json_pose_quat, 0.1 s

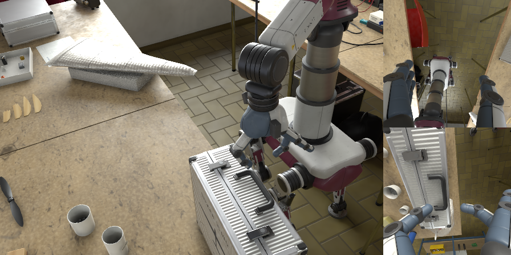R 537 -593 357, 8 -1 -100, 6 100 0, 51, tips 0 -37 135, 23 103 129, 0 32 131, -23 103 129. L 455 -73 487, 0 0 -100, 0 -100 0, 126, tips 0 76 145, 23 -74 147, 0 -74 147, -23 -74 147. Camera 1023 -926 948, -72 26 -64, 40 91 -9
{"right": {"position": [0.537, -0.593, 0.357], "rotation": [0.038, 0.032, 0.999, -0.002], "gripper": 0.051, "thumb": [0.000, -0.037, 0.135], "index": [0.023, 0.103, 0.129], "middle": [0.000, 0.032, 0.131], "ring": [-0.023, 0.103, 0.129]}, "left": {"position": [0.455, -0.073, 0.487], "rotation": [0.000, 1.000, 0.000, 0.000], "gripper": 0.126, "thumb": [0.000, 0.076, 0.145], "index": [0.023, -0.074, 0.147], "middle": [0.000, -0.074, 0.147], "ring": [-0.023, -0.074, 0.147]}}

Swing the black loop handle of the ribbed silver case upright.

{"right": {"position": [0.548, -0.600, 0.331], "rotation": [0.048, 0.038, 0.998, -0.004], "gripper": 0.049, "thumb": [0.000, -0.035, 0.131], "middle": [0.000, 0.031, 0.131]}, "left": {"position": [0.454, -0.073, 0.487]}}
